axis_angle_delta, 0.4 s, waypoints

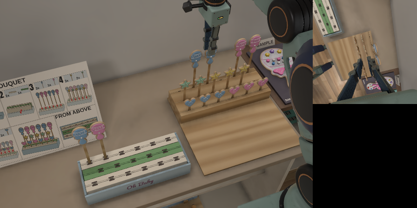R 617 16 306, 1 0 -100, 100 0 1, 20. Base. Camera -210 452 1095, 62 -18 -76, -32 -95 -3

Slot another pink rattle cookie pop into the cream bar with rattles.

position: 5.8 -15.1 -1.4; rotation: -0.76 0.64 0.05 0.7
base: 0.0 0.0 0.0
